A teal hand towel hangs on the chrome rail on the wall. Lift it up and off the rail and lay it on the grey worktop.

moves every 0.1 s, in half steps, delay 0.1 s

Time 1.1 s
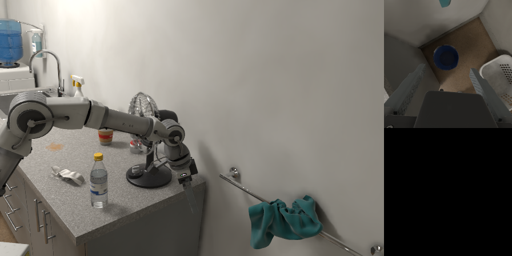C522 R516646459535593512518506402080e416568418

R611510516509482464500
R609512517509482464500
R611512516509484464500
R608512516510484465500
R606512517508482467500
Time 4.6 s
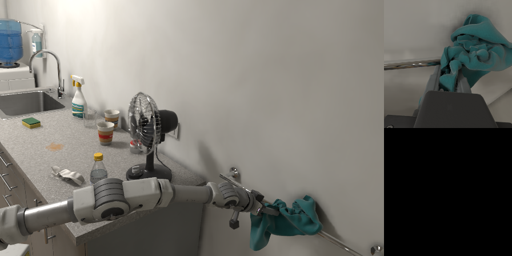C522 R586664481577547544550500413022e459622420

R500500500500500500490
R500500500500500500491
R500500500500500500491
R500498500500500500491
R499484498
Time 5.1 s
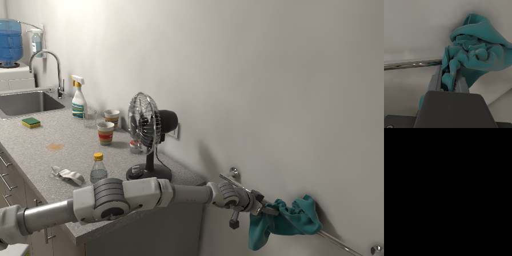C522 R586664481577547544550500413017e459622420

R496462498500502497500
R492432497502504496500
R490412498503504495500
R490400495505504493500
R490398495503504492500
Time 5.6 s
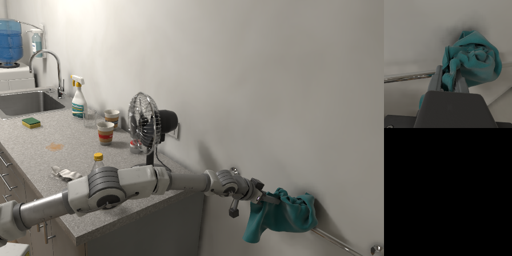C522 R585650480579544543548500412017e456614420

R489398493502504493500
R488396495502506493500
R481400490503506495500
R472406489502506499500
R459412483500506503500
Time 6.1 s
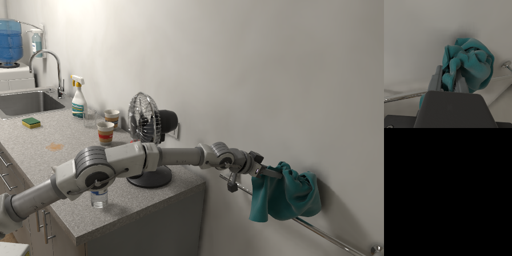C522 R581625478582539541544500410017e450601420

R445414479497506508500
R430424470495506512500
R420434468493504516500
R412444465491504521500
R409448465490504522500
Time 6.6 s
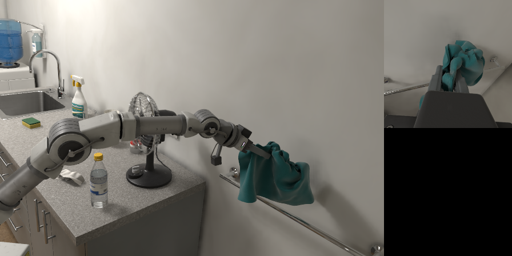C522 R565606472580549536540501409017e436583418

R409450465490506522500
R413454466490504522500
R427460473492504518500
R445472479493502514500
R467484489495502510500
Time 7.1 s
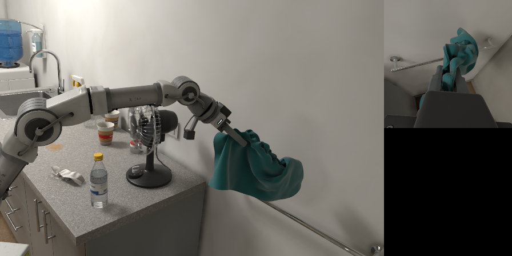C522 R544594464571565528537500407017e422571415

R484490493
R496496498
hold
hold
hold
